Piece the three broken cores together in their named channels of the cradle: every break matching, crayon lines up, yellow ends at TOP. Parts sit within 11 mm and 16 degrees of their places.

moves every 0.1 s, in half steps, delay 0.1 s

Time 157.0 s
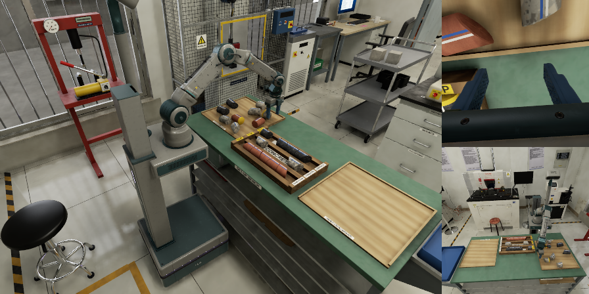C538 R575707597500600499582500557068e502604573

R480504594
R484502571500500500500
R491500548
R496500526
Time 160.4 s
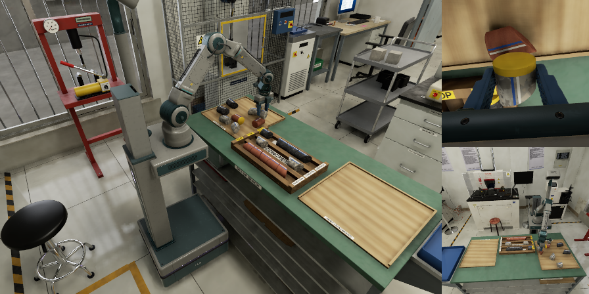C538 R558701587500600500582500557049e490591569

R450498389
R450498392499498502500
R451500395
R456500404
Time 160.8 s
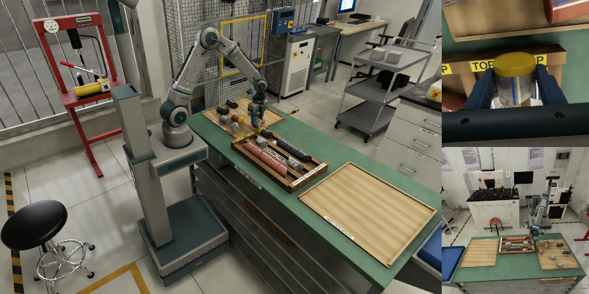C538 R547701563500600500581500558049e484581556

R464498419498498499500
R474498441
R483498462
R491498479
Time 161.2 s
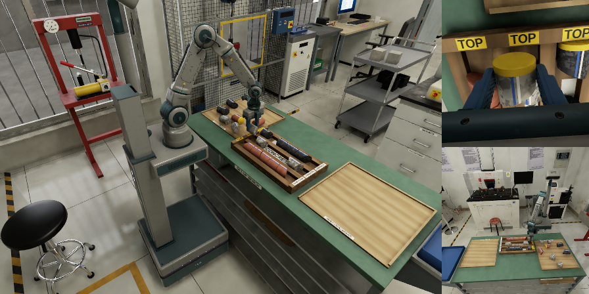C538 R539701547501600500581500559049e479576548

hold
hold
hold
R503508503
R507518504502500501500
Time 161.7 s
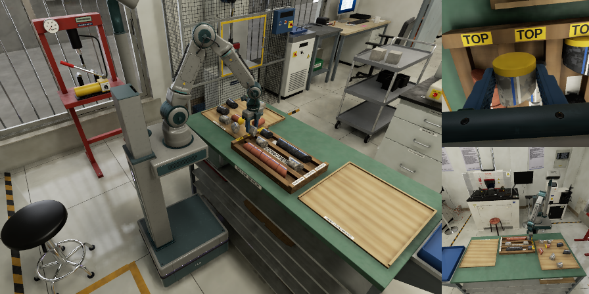C538 R539701546500600500581500559049e479576546

R512528508
R512536510
R512542513
R510542513
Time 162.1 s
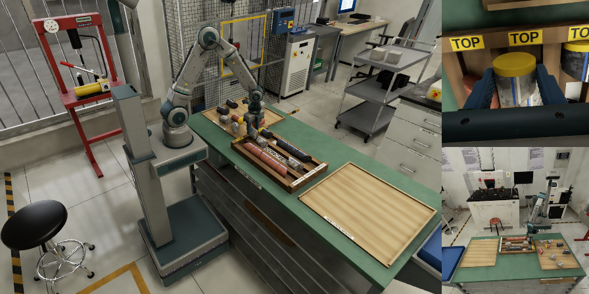C538 R541707547500600500581500559049e485579549

R509536511
R508528509
R506520508
R505512504
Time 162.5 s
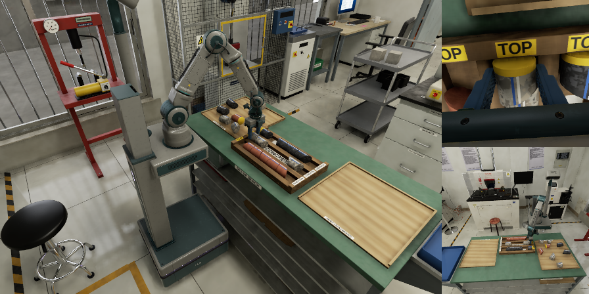C538 R543715550500600500581500559049e491584551

R502506501
hold
hold
R500498500
